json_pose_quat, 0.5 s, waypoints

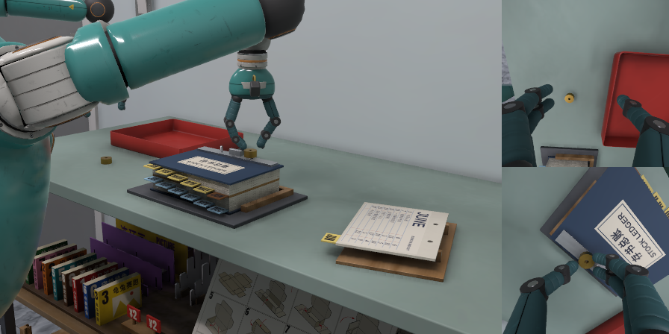R 550 -168 112, 0 0 -100, -75 66 0, 21, tips 0 -19 146, 12 18 147, -12 18 147. L 528 300 123, -1 1 -100, 100 2 -1, 94, tips 0 56 146, 12 -55 147, -12 -55 147. Base. Camera -365 -964 406, 72 63 -28, 66 -75 1
{"right": {"position": [0.550, -0.168, 0.112], "rotation": [0.001, 0.411, -0.912, 0.000], "gripper": 0.021, "thumb": [0.000, -0.019, 0.146], "index": [0.012, 0.018, 0.147], "middle": [-0.012, 0.018, 0.147]}, "left": {"position": [0.528, 0.300, 0.123], "rotation": [0.007, -0.700, -0.715, -0.001], "gripper": 0.094, "thumb": [0.000, 0.056, 0.146], "index": [0.012, -0.055, 0.147], "middle": [-0.012, -0.055, 0.147]}, "base": [0.000, 0.000, 0.000]}

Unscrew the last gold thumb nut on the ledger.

{"right": {"position": [0.548, -0.168, 0.112], "rotation": [0.001, -0.107, -0.994, 0.001], "gripper": 0.020}, "left": {"position": [0.528, 0.299, 0.123], "gripper": 0.095, "index": [0.012, -0.056, 0.147]}}
